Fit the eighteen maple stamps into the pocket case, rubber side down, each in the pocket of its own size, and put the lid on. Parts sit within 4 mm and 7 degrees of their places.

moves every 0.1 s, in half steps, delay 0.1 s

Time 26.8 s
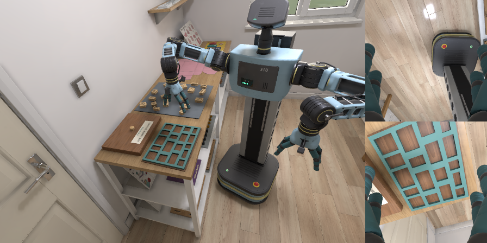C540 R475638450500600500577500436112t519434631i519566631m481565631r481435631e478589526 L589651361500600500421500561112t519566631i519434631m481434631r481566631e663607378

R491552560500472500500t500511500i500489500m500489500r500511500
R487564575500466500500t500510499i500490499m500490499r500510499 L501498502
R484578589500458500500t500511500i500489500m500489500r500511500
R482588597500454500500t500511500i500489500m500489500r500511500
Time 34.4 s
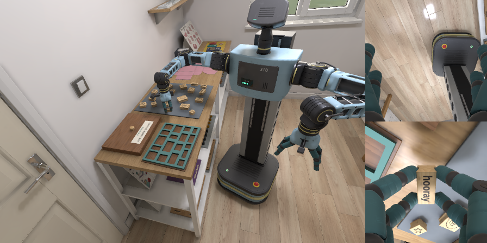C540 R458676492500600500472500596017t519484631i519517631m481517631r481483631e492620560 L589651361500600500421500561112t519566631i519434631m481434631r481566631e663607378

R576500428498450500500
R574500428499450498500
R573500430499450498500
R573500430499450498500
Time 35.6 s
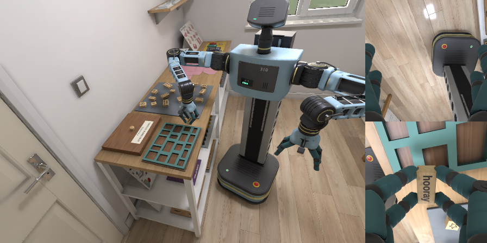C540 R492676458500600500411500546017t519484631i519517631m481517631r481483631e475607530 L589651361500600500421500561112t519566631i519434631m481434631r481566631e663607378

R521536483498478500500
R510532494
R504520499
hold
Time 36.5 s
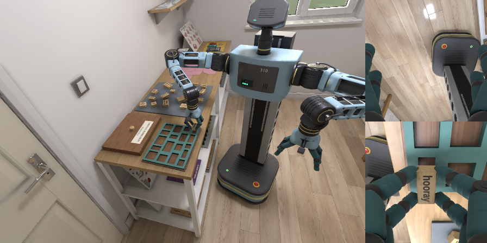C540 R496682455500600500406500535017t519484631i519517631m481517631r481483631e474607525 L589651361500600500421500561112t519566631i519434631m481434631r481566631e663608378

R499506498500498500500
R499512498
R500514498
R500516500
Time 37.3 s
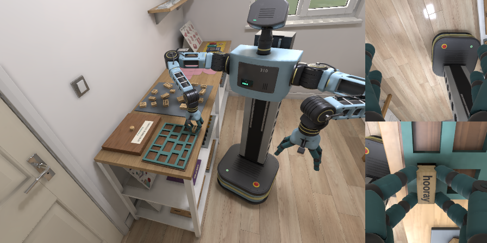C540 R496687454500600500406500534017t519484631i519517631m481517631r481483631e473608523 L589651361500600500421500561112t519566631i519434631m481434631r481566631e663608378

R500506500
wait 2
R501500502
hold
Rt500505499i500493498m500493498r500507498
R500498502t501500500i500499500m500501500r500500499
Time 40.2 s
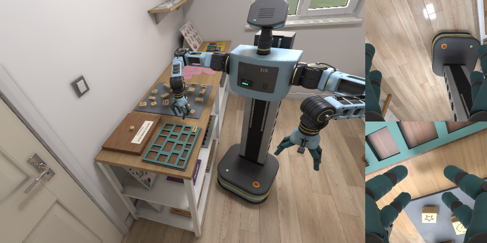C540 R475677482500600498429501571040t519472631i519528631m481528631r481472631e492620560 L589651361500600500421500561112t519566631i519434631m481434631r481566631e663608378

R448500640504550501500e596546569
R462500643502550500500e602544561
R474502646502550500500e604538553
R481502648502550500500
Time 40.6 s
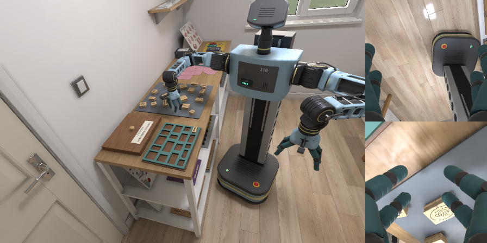C540 R467677501500600499448501585040t519472631i519528631m481528631r481472631e504626569 L589651361500600500421500561112t519566631i519434631m481434631r481566631e663607378

R486502647504550501500e595502540
R488500647504550499500e586478536
R487500649504550499500e580464533
R485498649502550500500e572470524
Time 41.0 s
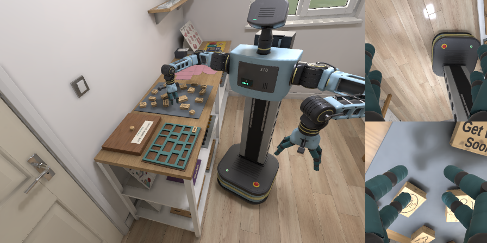C540 R464677524500600499473501596040t519472631i519528631m481528631r481472631e520628576 L589651361500600500421500561112t519566631i519434631m481434631r481566631e663607378

R485498649502550500500e562486516
R486498647502550500500e551492511
R487500643502548500500e540498506
R489500635504546501500e530500503
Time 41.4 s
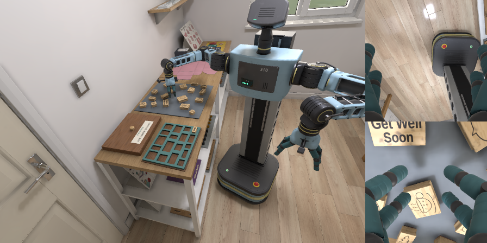C540 R461677547500600499500501600040t519472631i519528631m481528631r481472631e531625579 L589651361500600500421500561112t519566631i519434631m481434631r481566631e663607377

R490500623504542501500
R492502605502536500500
R494508583502528500500
R496514559502518500500
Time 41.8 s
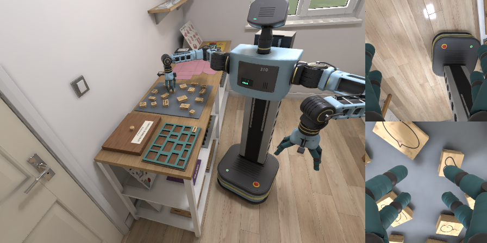C540 R459677569500600499526501597040t519472631i519528631m481528631r481472631e535625580 L589651361500600500421500561112t519566631i519434631m481434631r481566631e663607378

R497514536502512500500
R499510518
R502504509502502500500
hold
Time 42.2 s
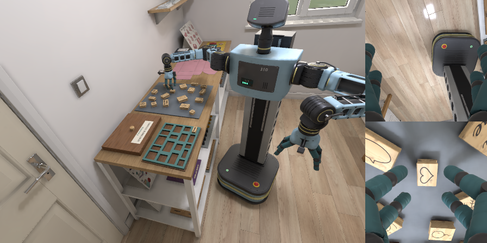C540 R458679575500600499532501595040t519472631i519528631m481528631r481472631e534625580 L589651361500600500421500561112t519566631i519434631m481434631r481566631e663607378

hold
R502500500
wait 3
R500500498
hold
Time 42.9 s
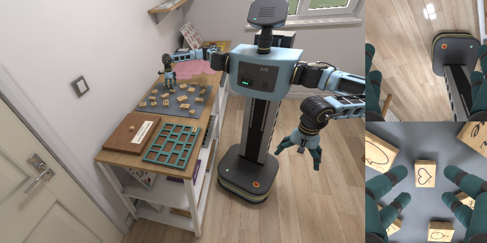C540 R458680575500600500532500595040t519472631i519528631m481528631r481472631e535625580 L589651361500600500421500561112t519566631i519434631m481434631r481566631e663607378

hold
hold
hold
R504510499500502500500
R504522499500504500500
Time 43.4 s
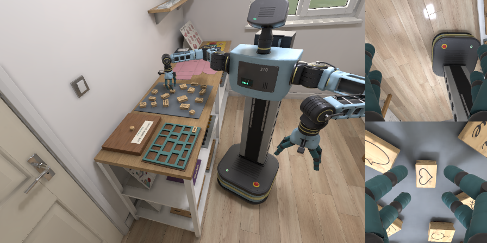C540 R458680575500600500532500595040t519472631i519528631m481528631r481472631e534625580 L589651361500600500421500561112t519566631i519434631m481434631r481566631e663607378

R504532499e500512498
R502536500500504500500e505518497
R502534500
R502528500
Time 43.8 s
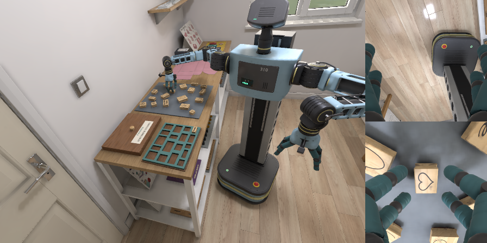C540 R458686575500600500534500594040t519472631i519528631m481528631r481472631e535627579 L589651361500600500421500561112t519566631i519434631m481434631r481566631e663607378

R502518500
hold
hold
hold
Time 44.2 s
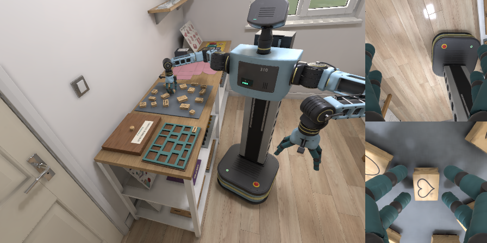C540 R458688575500600500534500594040t519472631i519528631m481528631r481472631e534628579 L589651361500600500421500561112t519566631i519434631m481434631r481566631e663607378

hold
Rt500506500i500495500m500495500r500504500
R502500500
Rt500506500i500495500r500504500
Rt500506500i500495500m500495500r500504500
Rt500506500i500495500m500495500r500504500
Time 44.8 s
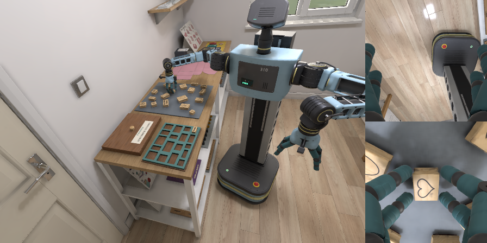C540 R459688575500600500534500594029t519478631i519523631m481523631r481476631e534628579 L589651361500600500421500561112t519566631i519434631m481434631r481566631e663607377

R502496500t500501500i500499500r500504500
R502480500t500502499i500498499m500499500r500501500
R502462499t500506498i500492498m500494498r500506499
R503440488500506502500t500510497i500486496m500488496r500511497
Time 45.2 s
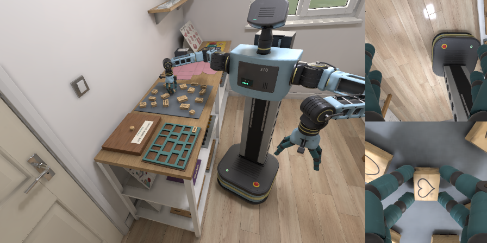C540 R459687575500600500534500594027t519479632i519523631m481522631r481478631e535627579 L589651361500600500421500561112t519566631i519434631m481434631r481566631e663607377

R503430470500512502500t500512496i500483494m500484494r500515495e501488502
R506440435500522500500m500485495r500514495e496494501
R508460401500528500500e489486501
R511482373500534500500i500484495e479478501
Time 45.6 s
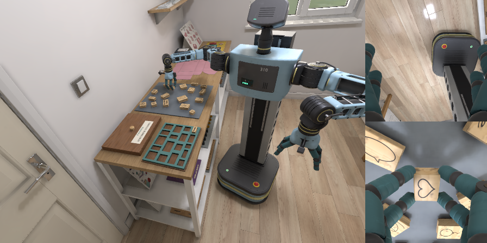C540 R459677569499600500541500591024t519481631i519522631m481520631r481479631e535625580 L589651361500600500421500561112t519566631i519434631m481434631r481566631e663607377

R515494359498536500500e469480499
R516498354499536498500e458492496
R515500351498536500500e445500490
R515500351498536500500e434504485
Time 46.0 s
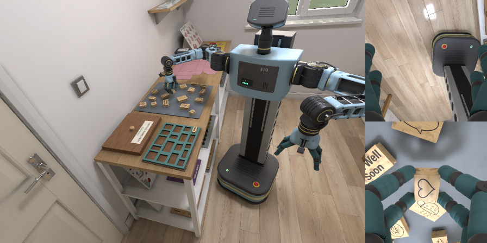C540 R461676550499600501556500583024t519481631i519522631m481521631r481479631e531622580 L589651361500600500421500561112t519566631i519434631m481434631r481566631e663607377

R515500351498538500500e424502481
R515498351498538500500e414500474
R515498351498538500500e404494465
R515498349498536500500e396492455
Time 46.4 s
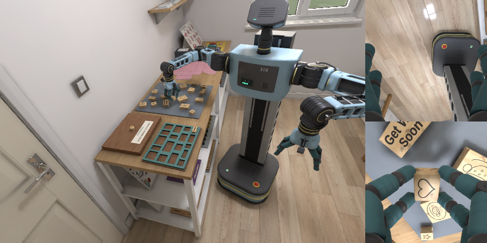C540 R463676523500600501574499568024t519481631i519522631m481521631r481479631e516622575 L589651361500600500421500561112t519566631i519434631m481434631r481566631e663607377

R515500349498536500500e390488444
R515500351498536500500
R515498351498538501500
R517498352498538501500
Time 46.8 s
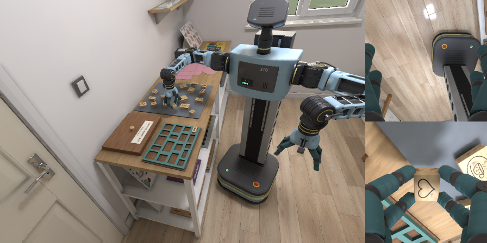C540 R464676502500600501584499554024t519481631i519522631m481521631r481479631e502621568 L589651361500600500421500561112t519566631i519434631m481434631r481566631e663607378

R517498352498538501500
R517500352498536500500
R515500351498536500500
R515498351496536499500
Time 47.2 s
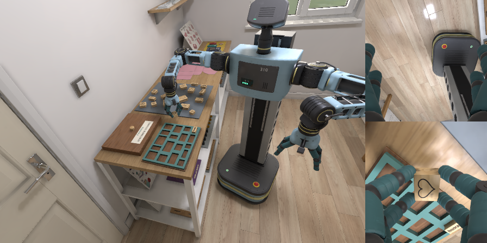C540 R467676479500600501593500535024t519481631i519522631m481521631r481479631e485615552 L589651361500600500421500561112t519566631i519434631m481434631r481566631e663607378

R515498349496538501500
R517498350496538501500
R517498350498538501500e468472348
R517498352498538501500
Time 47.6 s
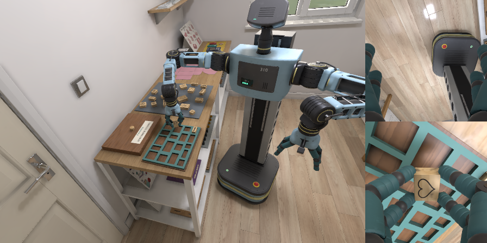C540 R469676455500600501599500516024t519481631i519522631m481521631r481479631e475610530 L589651361500600500421500561112t519566631i519434631m481434631r481566631e663607378

R515498351498538501500
R515498351498536501500
R515498351498536501500
R514498353498536501500
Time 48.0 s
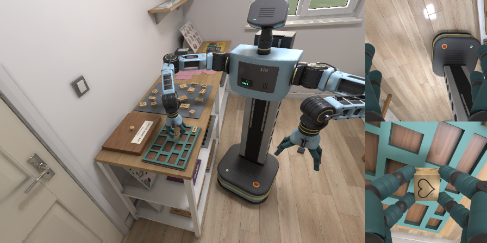C540 R471676431500600501600500495024t519481631i519522631m481521631r481479631e473607506 L589651361500600500421500561112t519566631i519434631m481434631r481566631e663607378

R513498357498536501500
R514502370496532501500
R514508388496530501500
R510520420497524503500
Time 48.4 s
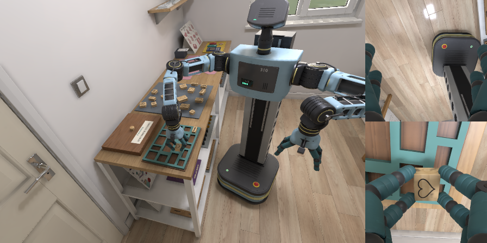C540 R473676408501600502597499476024t519481631i519522631m481521631r481479631e479608483 L589651361500600500421500561112t519566631i519434631m481434631r481566631e663607378

R504534450497518503500t499510497
R502536476
R500530492
R499518498
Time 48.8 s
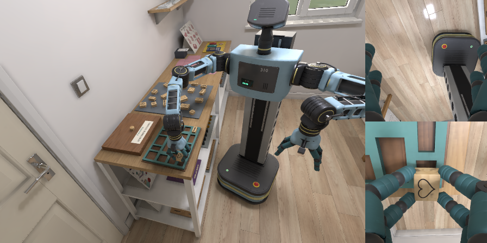C540 R474681397500600501594500465025t518481631i519522631m481521631r481479631e485612472 L589651361500600500421500561112t519566631i519434631m481434631r481566631e663607378

hold
hold
hold
hold
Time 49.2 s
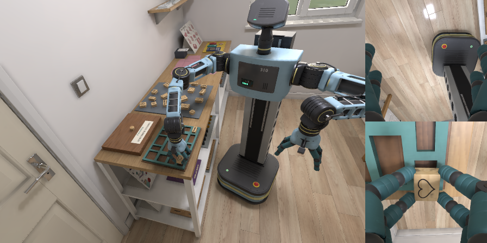C540 R474682397500600500594500465025t518481631i519522631m481521631r481480631e485613472 L589651361500600500421500561112t519566631i519434631m481434631r481566631e663607378

hold
hold
R500498506
hold
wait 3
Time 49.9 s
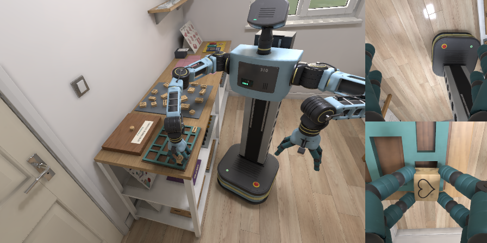C540 R474682397500600500594500465025t518481631i519522631m481521631r481480631e485613472 L589651361500600500421500561112t519566631i519434631m481434631r481566631e663607378

R500506502500498500500
R500514502500496500500
R501520502
R501522502
R501522502
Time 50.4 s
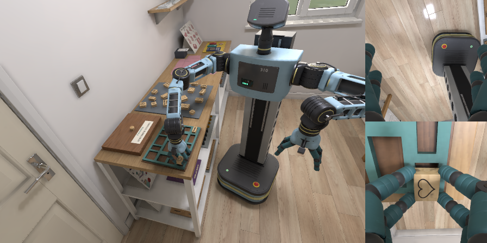C540 R474685397500600500594500466025t518481631i519522631m481521631r481480631e485614472 L589651361500600500421500561112t519566631i519434631m481434631r481566631e663607378

R501520504
R501514504
hold
hold
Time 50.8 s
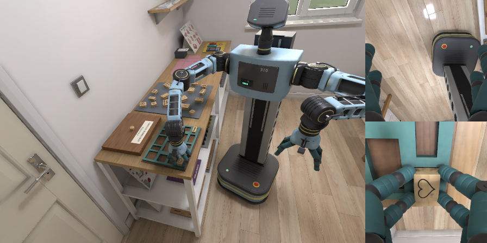C540 R474688397500600500594500467025t518481631i519522631m481521631r481480631e485615472 L589651361500600500421500561112t519566631i519434631m481434631r481566631e663607378

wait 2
Rt500505499i500492498m500493498r500507498
Rt499500500i500501500m500501500r500501500
Rt500498500i500502500m500502500r500498500
R501498502t500496500i500504500m500504500r500496500
Rt500492500i500506500m500506500r500492500
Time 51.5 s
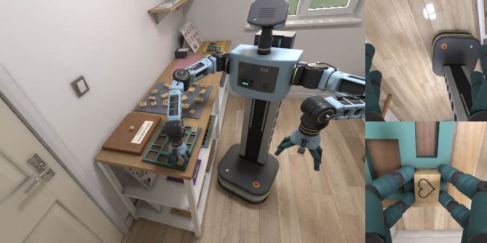C540 R474688397500600500594500467028t518479631i519524631m481523631r481479631e485615472 L589651361500600500421500561112t519566631i519434631m481434631r481566631e663607378

Rt500493500
Ri500502500m500503500r500497500
Rr500499500
R500496502
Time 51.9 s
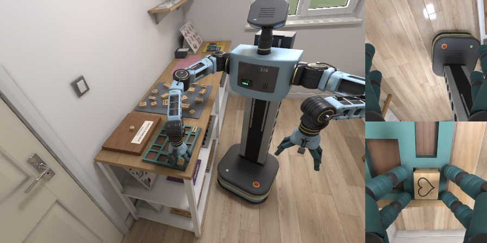C540 R474688397500600500594500467041t518471631i519528631m481528631r481472631e485615472 L589651361500600500421500561112t519566631i519434631m481434631r481566631e663607378

R500492502
R501480502t500501500
R501460504500498500500
R495446519500494500500
R486440546500486500500
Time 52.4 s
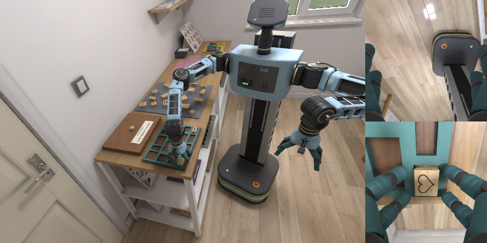C540 R474684397500600500594500467040t518472631i519528631m481528631r481472631e485613473 L589651361500600500421500561112t519566631i519434631m481434631r481566631e663607378

R474452578500476500500
R463470608500470498500
R455486629500466498500e451480620
R452494641500464498500
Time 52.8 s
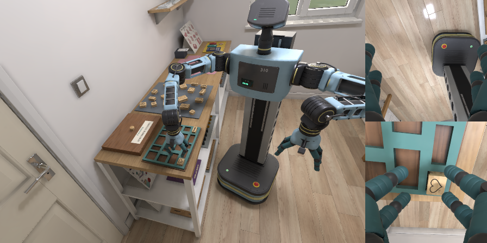C540 R471677407499600500597501477040t518472631i519528631m481528631r481472631e479609483 L589651361500600500421500561112t519566631i519434631m481434631r481566631e663607378

R454498643500464498500
R453500645502462499500
R453500645502462499500
R453502645502462499500
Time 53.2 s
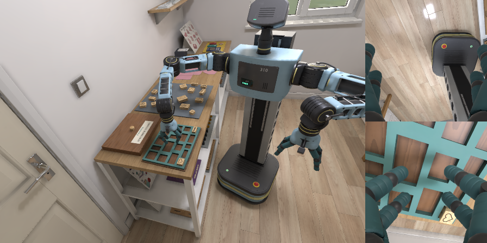C540 R462677431500600499600500499040t518472631i519528631m481528631r481472631e472608510 L589651361500600500421500561112t519566631i519434631m481434631r481566631e663607378

R453502645502464499500
R454500643502464500500
R454500643502464500500
R454500643502462500500
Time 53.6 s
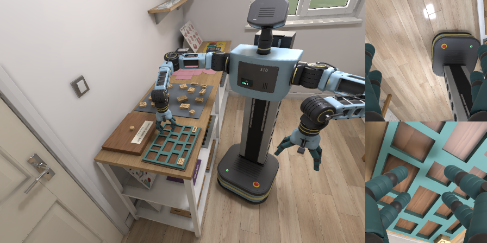C540 R455677451500600499599500517040t518472631i519528631m481528631r481472631e474610525 L589651361500600500421500561112t519566631i519434631m481434631r481566631e663607378

R453500645502462500500
R451500644502462500500
R453500645502464500500
R453500645502464500500
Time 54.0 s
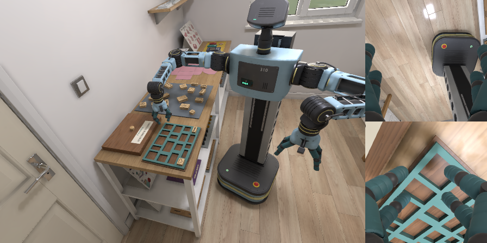C540 R447677476500600499592501539040t518472631i519528631m481528631r481472631e482614547 L589651361500600500421500561112t519566631i519434631m481434631r481566631e663607378

R453500645502464500500
R454502643502464500500e551522560
R454500643502464500500
R454500641502464500500
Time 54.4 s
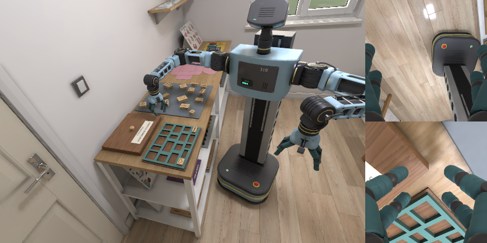C540 R440677496500600499584501555040t518472631i519528631m481528631r481472631e488616556 L589651361500600500421500561112t519566631i519434631m481434631r481566631e663607378

R454500643502462500500
R454500643502462500500
R454500643502462500500e524510520
R454500643502464500500
